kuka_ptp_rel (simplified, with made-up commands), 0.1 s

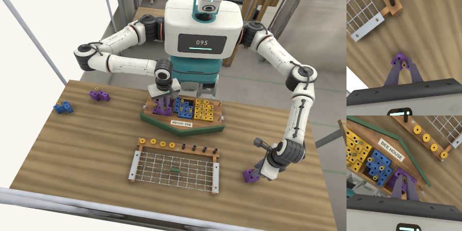R joints 95 45 -88 129 -84 92 -120, 333 -152 106, 0 0 -100, 40 -92 0, 13. L joints 95 28 -104 53 100 -84 -96, 612 268 65, 0 0 -100, -86 50 0, 30. Torso joints 327. Base. Camera 826 -118 878, -50 1 -87, -4 100 4

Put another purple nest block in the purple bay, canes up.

R: PTP_REL {A1 -0.05, A2 -0.02, A3 -0.04, A4 0.03, A5 -0.07, A6 -0.04, A7 0.04}
R: GRIP(0.0)
L: GRIP(0.0)
